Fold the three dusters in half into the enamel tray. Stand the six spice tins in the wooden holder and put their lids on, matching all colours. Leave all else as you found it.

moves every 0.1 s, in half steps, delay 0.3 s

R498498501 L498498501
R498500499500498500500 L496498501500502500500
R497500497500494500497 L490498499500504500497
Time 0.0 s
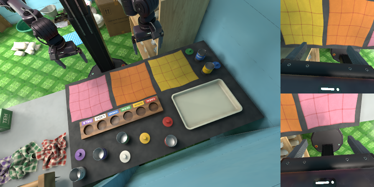C565 R402631356500600500403500474110e335577417 L501620363500600500403500474110e456576439

R495500496500492500500 L485500496500508500500
R493500494500488500500 L481500495500512500495
R493500490500484500500 L477500493500514500500
R491500487500482500495 L473502492500516500497
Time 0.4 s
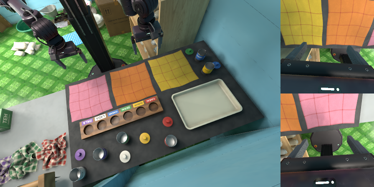C565 R402631355500600500404500471107e336577417 L500620362500600500403500477107e455576439

R491502487499478498500 L470502489498520499500
R490502485499474498496 L466502488498524499496
R488502484500472500500 L462504487500524500500
R488502482500472500496 L460504487500526500496
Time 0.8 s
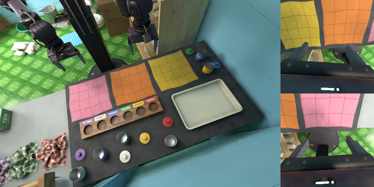C565 R400632352500600500410500457102e337577417 L494620360500600500400500490102e454576439

R488502482500472500500 L461504485500526500500
R488502482500472500497 L459504484500526500497
R489502480500472500500 L460502487500526500500
R489502480500470500496 L460502487500526500496
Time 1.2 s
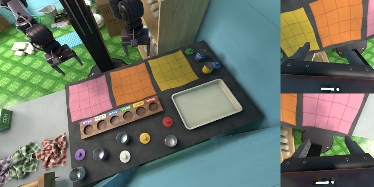C565 R398633348500600500421500439094e338577416 L486622357500600500401500510094e452577439

R488500482500470500500 L460504487500526500500
R488500482498472499497 L460504487500526500497
R488502482498472499500 L460504487498528499500
R488502482500470500496 L461504485498528499496
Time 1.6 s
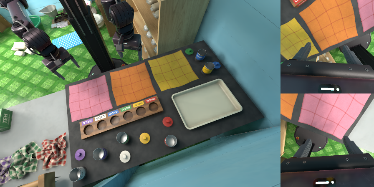C565 R396633343500600501437501422087e340577414 L477623353500600500405500530087e450577439

R490502483500470500500 L460504487500526500500
R488502482500472500497 L462502487500526500497
R489502480500472500500 L461502485500526500500
R491502481500472500496 L461504485500526500496
